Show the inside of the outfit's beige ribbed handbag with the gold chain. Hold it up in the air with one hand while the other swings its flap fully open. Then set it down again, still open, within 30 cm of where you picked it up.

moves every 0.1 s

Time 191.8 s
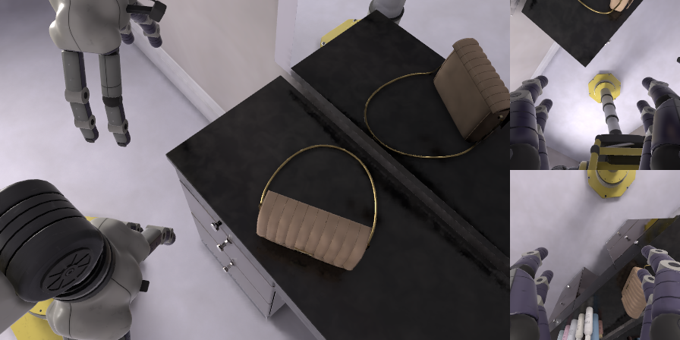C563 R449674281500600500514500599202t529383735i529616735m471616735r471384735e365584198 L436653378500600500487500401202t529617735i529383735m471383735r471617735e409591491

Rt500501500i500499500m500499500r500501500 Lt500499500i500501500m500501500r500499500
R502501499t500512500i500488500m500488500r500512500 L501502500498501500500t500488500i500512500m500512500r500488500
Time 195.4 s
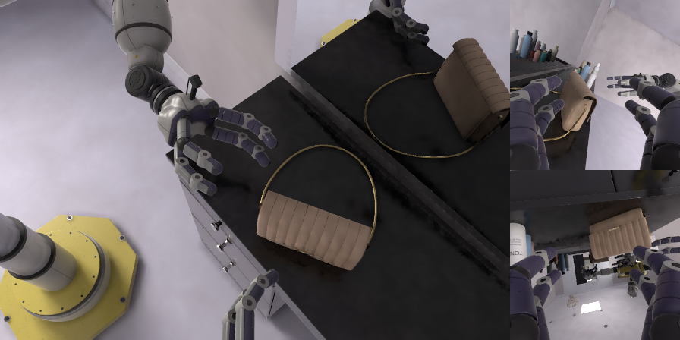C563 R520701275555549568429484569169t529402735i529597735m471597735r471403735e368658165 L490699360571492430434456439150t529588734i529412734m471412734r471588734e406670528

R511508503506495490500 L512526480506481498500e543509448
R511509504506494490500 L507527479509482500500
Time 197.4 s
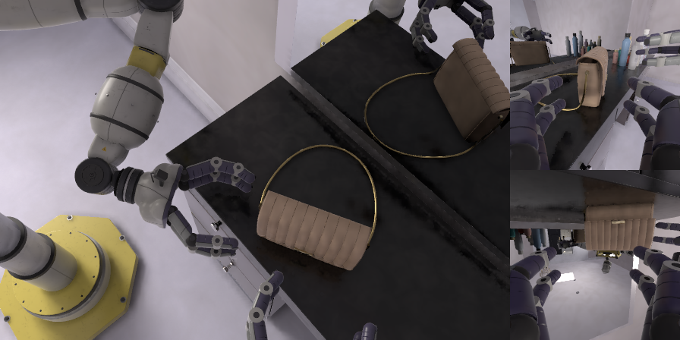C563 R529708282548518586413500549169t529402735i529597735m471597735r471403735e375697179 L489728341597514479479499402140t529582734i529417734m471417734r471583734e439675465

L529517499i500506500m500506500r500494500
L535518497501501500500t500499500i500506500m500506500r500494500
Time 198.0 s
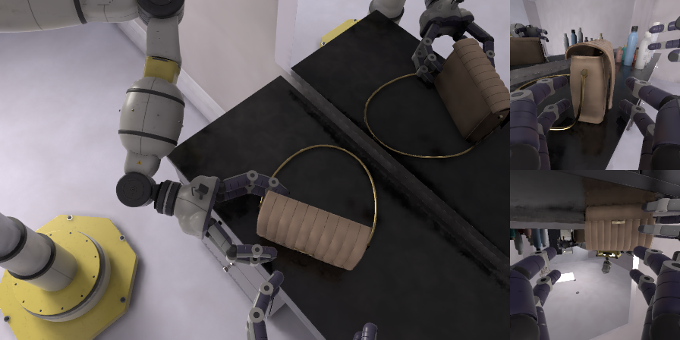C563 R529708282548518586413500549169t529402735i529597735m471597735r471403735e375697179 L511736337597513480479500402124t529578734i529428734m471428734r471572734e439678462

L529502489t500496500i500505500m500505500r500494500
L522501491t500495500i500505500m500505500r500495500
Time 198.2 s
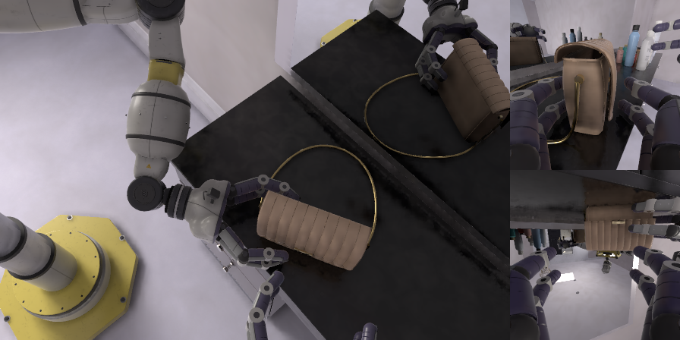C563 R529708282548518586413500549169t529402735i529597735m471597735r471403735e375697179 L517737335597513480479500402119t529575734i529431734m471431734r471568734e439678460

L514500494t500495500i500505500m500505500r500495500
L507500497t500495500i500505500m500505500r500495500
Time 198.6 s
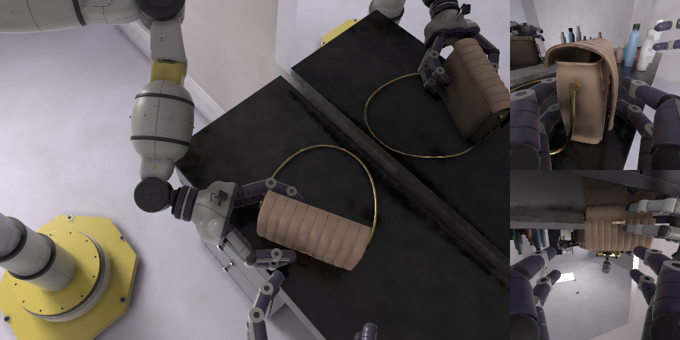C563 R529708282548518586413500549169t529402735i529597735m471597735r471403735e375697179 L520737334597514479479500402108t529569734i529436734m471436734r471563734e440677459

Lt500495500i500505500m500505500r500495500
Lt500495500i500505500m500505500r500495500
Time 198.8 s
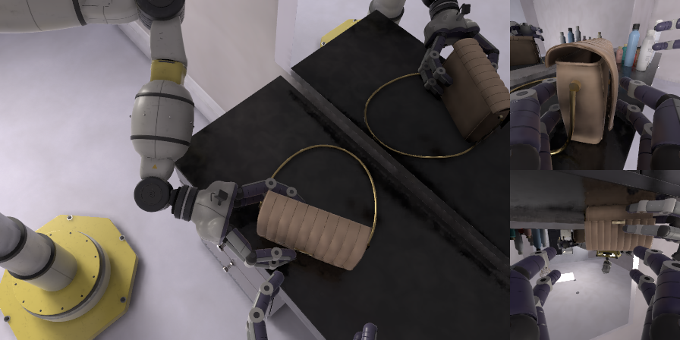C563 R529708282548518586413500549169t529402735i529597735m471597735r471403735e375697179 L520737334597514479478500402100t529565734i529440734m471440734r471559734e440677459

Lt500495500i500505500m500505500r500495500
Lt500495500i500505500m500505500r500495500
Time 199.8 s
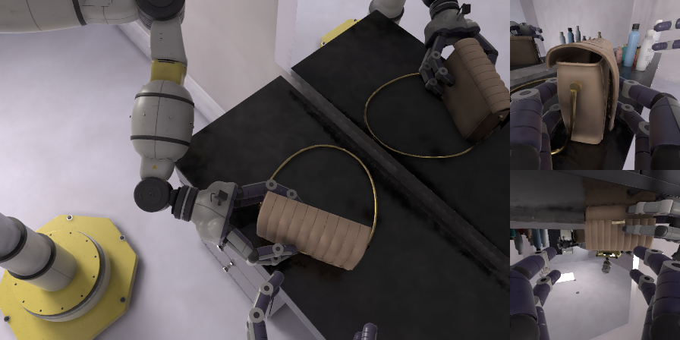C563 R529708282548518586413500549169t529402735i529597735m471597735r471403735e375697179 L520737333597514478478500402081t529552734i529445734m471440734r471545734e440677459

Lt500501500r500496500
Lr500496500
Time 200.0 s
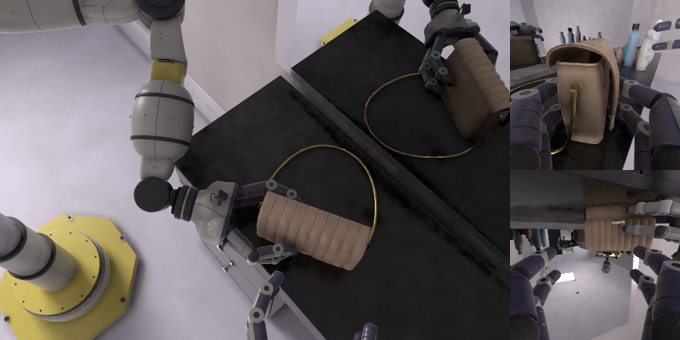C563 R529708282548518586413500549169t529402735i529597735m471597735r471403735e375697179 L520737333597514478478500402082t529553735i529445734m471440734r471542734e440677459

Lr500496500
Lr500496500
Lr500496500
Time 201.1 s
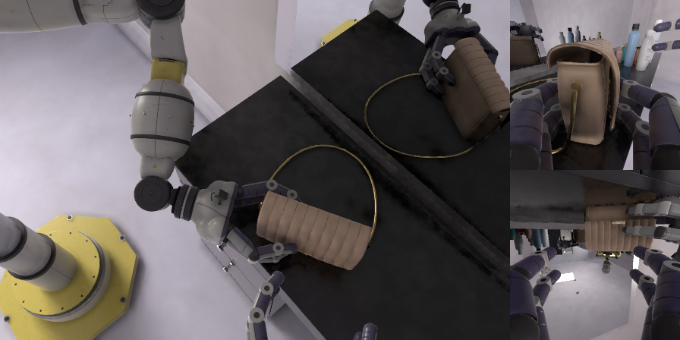C563 R530708282548518586413500549169t529402735i529597735m471597735r471403735e375697179 L520736333597514478478500402076t529550734i529448734m471444734r471537734e440677460

L500473500e503472499
L500465502500503500500e502459505
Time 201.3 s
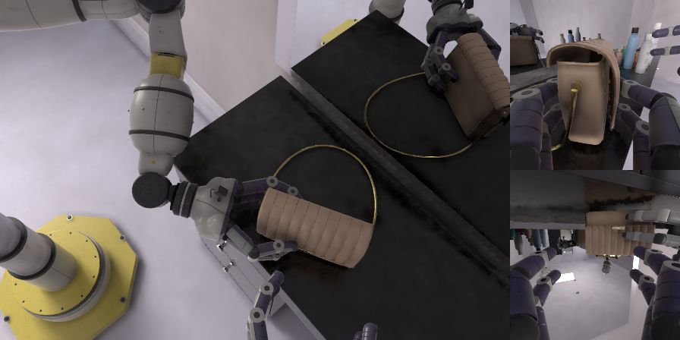C563 R530708282548518586413500549169t529402735i529597735m471597735r471403735e375697179 L520730333596514478478500403076t529550734i529448734m471444734r471537734e440672460

L501462504500508499500e499458522
L502464508500512500500e494466538
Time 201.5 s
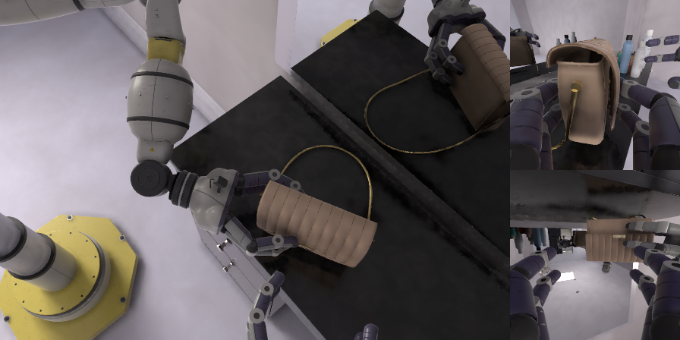C563 R529707282548517586413500549169t529402735i529597735m471597735r471403735e375696180 L520722334595514472471501404076t529550734i529448734m471444734r471537734e440663463

L503468510500514500500e490470544
L504462508499514499500e487470547
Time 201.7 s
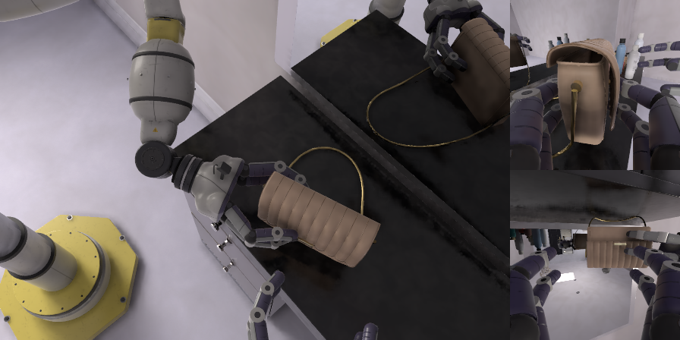C563 R530708282548517586413500549169t529402735i529597735m471597735r471403735e375697179 L521716335592515463462501407076t529550734i529448734m471444734r471537734e438657472

Re500500500 L502463508499515499500e486474545
L503466508500514499500e484479544
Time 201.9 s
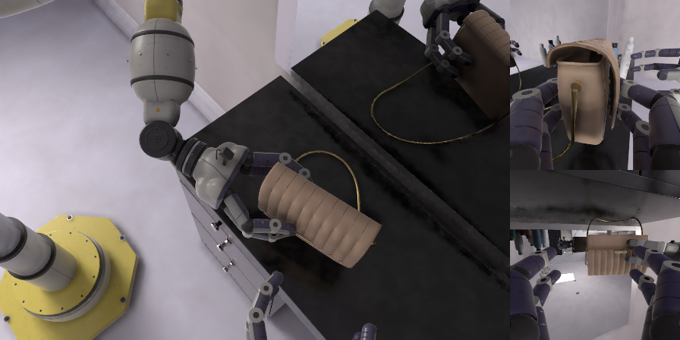C563 R529708282548518586413500549169t529402735i529597735m471597735r471403735e375698179 L520710336587515454453500412076t529550734i529448734m471444734r471537734e435652481

L505465508499514499500e483479541
L503472507499512500500
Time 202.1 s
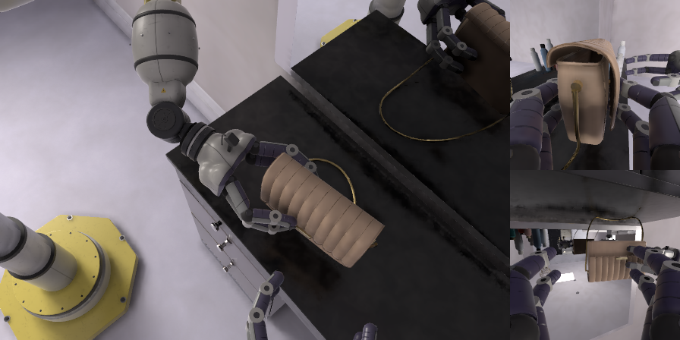C563 R529708282548518586413500549169t529402735i529597735m471597735r471403735e375697179 L521703337583515446445500416076t529550734i529448734m471444734r471537734e432647488

L502480505499508499500
L502489502500505499500
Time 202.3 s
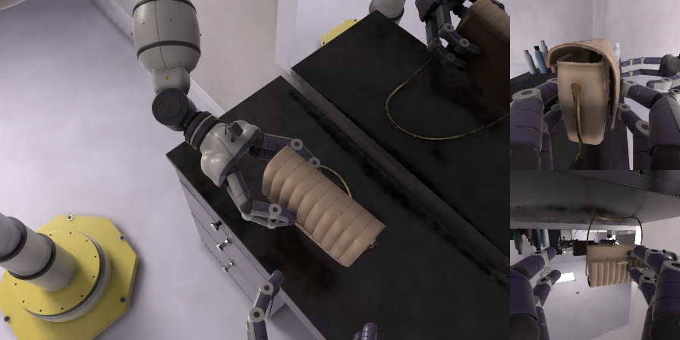C563 R530708282548518586413500549169t529402735i529597735m471597735r471403735e375697179 L521700338580515442441500419076t529550734i529448734m471444734r471537734e429644493

hold
L500497500499500499500
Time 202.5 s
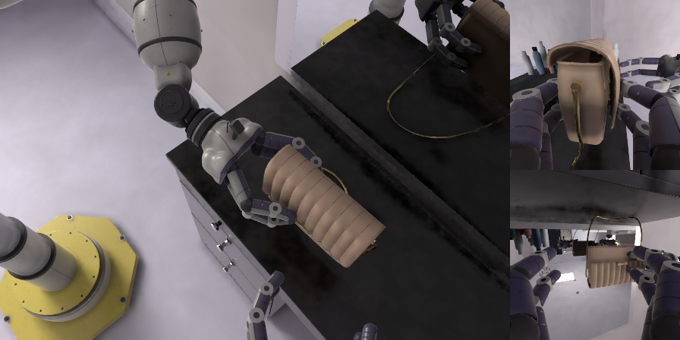C563 R529708282548518586413500549169t529402735i529597735m471597735r471403735e375697179 L521699338579516441440500420076t529550734i529448734m471444734r471537734e429643494

hold
hold
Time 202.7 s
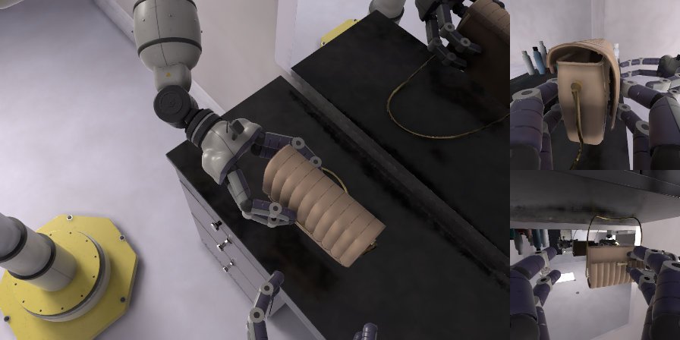C563 R530708282548518586413500549169t529402735i529597735m471597735r471403735e375697179 L522699338580515441441500420076t529550734i529448734m471444734r471537734e429643494

L499499500499500498500
Lt500524501
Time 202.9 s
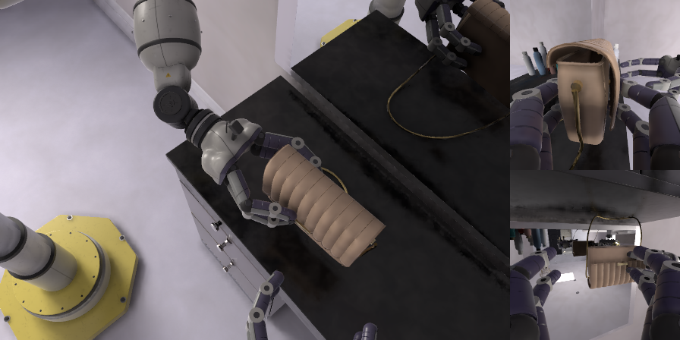C563 R529708282548518586413500549169t529402735i529597735m471597735r471403735e375697179 L521699338580515441441501420076t529551734i529449734m471444734r471538734e429644494

hold
L500498500t500525500i500535489m500536491
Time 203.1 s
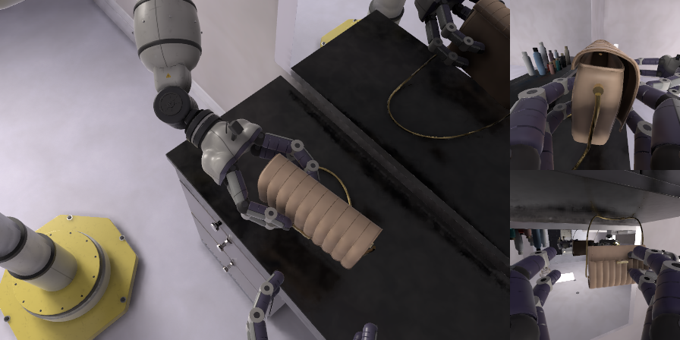C563 R530708282548518586413500549169t529402735i529597735m471597735r471403735e375697179 L521700338580514441440501420084t529571735i529462732m471452733r471545735e429644494

Lt500525498i500523492
Lt500525496
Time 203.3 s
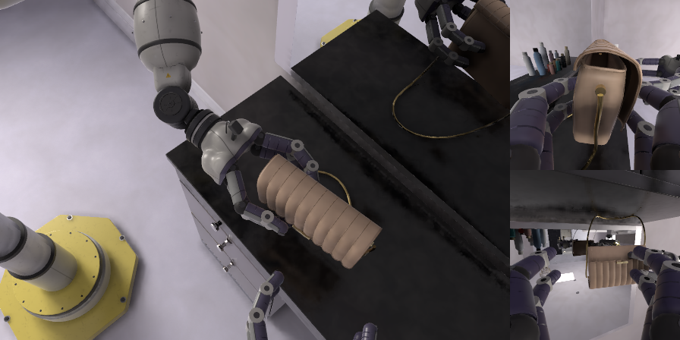C563 R529708282548518586413500549169t529402735i529597735m471597735r471403735e375697179 L521699338580514441440501420094t529582734i529463732m471453732r471546735e429644494

Lt500525495i500521493
Lt500523494
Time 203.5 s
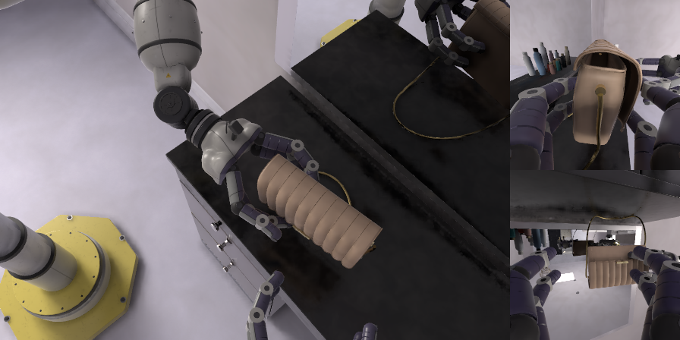C563 R530708282548518586413500549169t529402735i529597735m471597735r471403735e375697179 L521699338580514441440501420115t529603730i529462732m471453732r471546735e429644494

Lt500516496i499521493r500453483
Lt500512497i499521493
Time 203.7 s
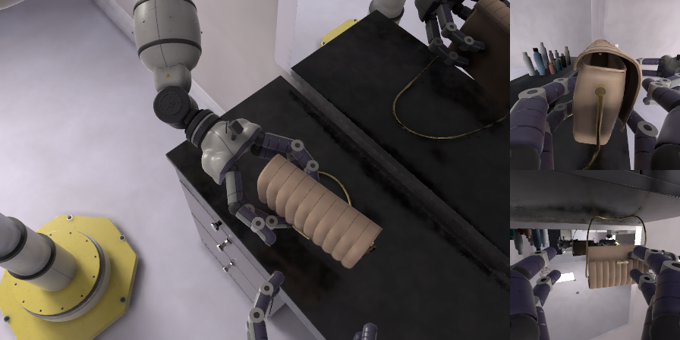C563 R529708282548518586413500549169t529402735i529597735m471597735r471403735e375697179 L521699338580514441440501420126t529614727i529462732m471453732r471546735e429644494

Lt500508499i499521493
hold
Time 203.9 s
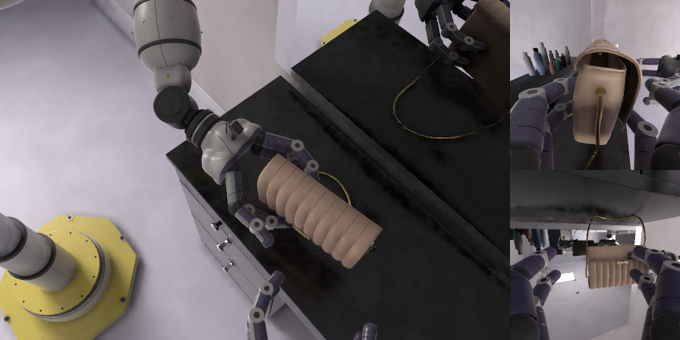C563 R530708282548518586413500549169t529402735i529597735m471597735r471403735e375697179 L521699338580514441441501420132t529620727i529462732m471453732r471546735e429644494

hold
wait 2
R502502505501500499500
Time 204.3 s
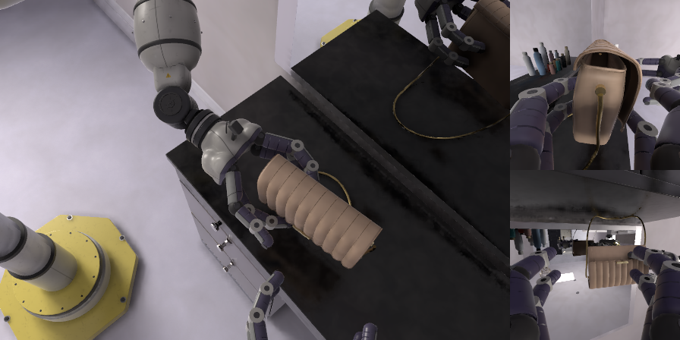C563 R530708282548518586413500549169t529402735i529597735m471597735r471403735e375697179 L521699338580514441441501420133t529621727i529462732m471453732r471546735e429644494

R505506511
R508511520502499499500
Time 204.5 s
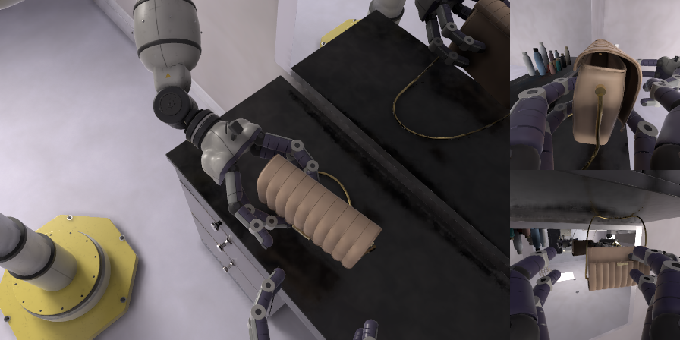C563 R531709285548516586413500549169t529402735i529597735m471597735r471403735e376699181 L521699338580514441441501420133t529621727i529462732m471453732r471546735e429644494

R511512525503499498500
R512512527503500498500
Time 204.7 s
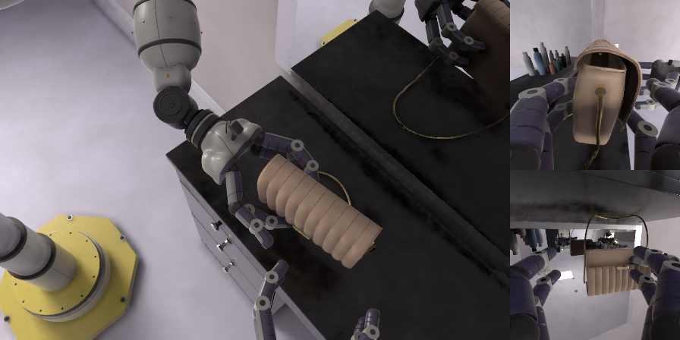C563 R532711289547515587412500547169t529402735i529597735m471597735r471403735e379701186 L521699338580514441441501420133t529621727i529462732m471453732r471546735e429644494

R514510527503500497500
R514508527504500497500
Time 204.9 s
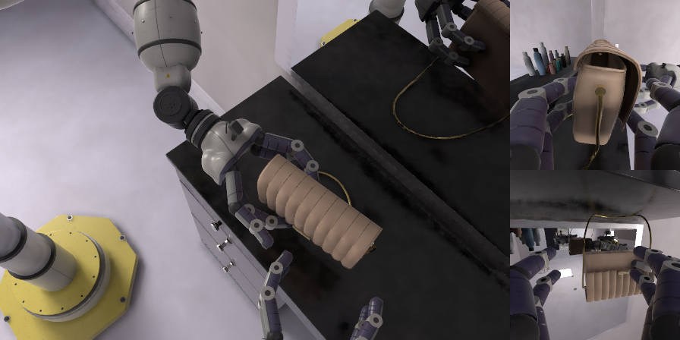C563 R536714296546511588412501547169t529402735i529597735m471597735r471403735e382704191 L521699338580514441441501420133t529621727i529462732m471453732r471546735e429644494

R514507527504500497500
R513504523503501498500
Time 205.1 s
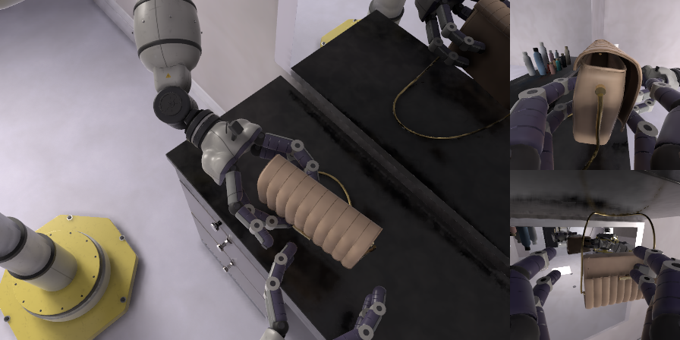C563 R539715301546508589411502546169t529402735i529597735m471597735r471403735e385708197 L522699338580514441441501420133t529621727i529462732m471453732r471546735e429644494

R510501516502501498500
R508499511
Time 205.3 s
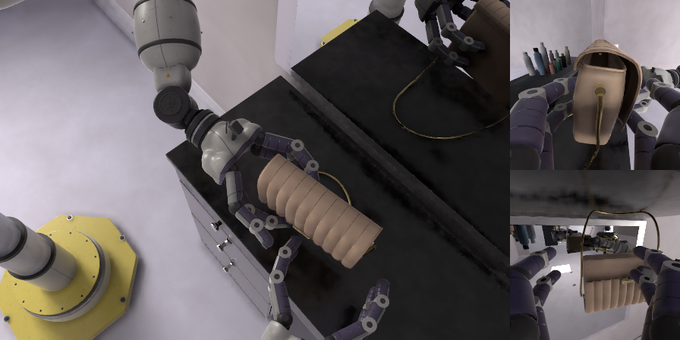C563 R541715304546506589411502546169t529402735i529597735m471597735r471403735e387709201 L521699338580514441441501420133t529621727i529462732m471453732r471546735e429644494

R507500509501501500500
R506497507
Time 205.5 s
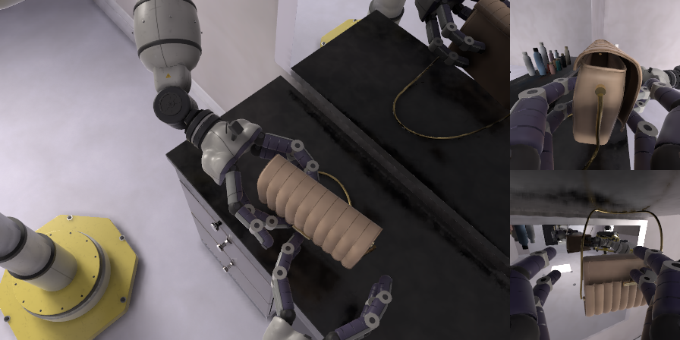C563 R542715306546506588411502546169t529402735i529597735m471597735r471403735e388709204 L522699338580514441441501420133t529621727i529462732m471453732r471546735e429644494

R503495503
R501491501
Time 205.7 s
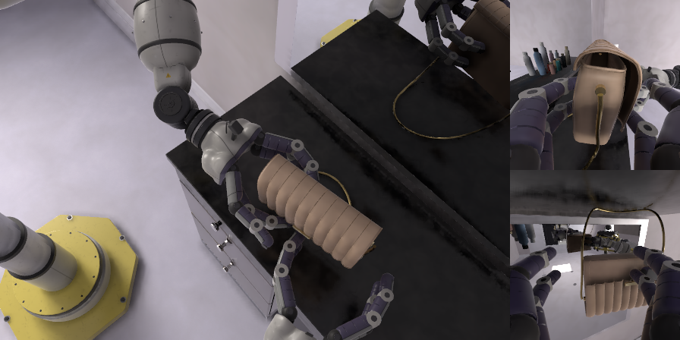C563 R543714307547505588411502547169t529402735i529597735m471597735r471403735e389709205 L521699338580514441441501420133t529621727i529462732m471453732r471546735e429644494

R499490500
R498489499
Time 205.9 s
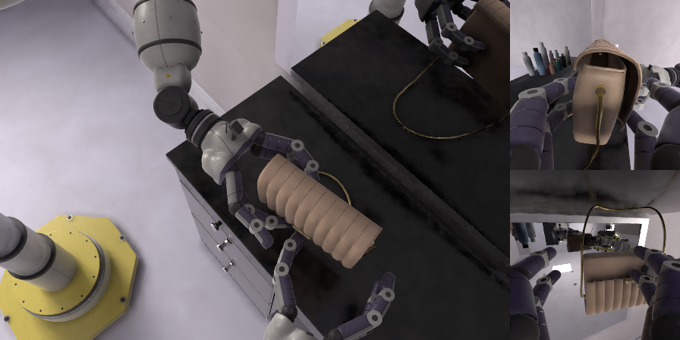C563 R543712307547505588412501547169t529402735i529597735m471597735r471403735e389708204 L521699338580514441441501420133t529621727i529462732m471453732r471546735e429644494

R498488498
R498486497m500501500
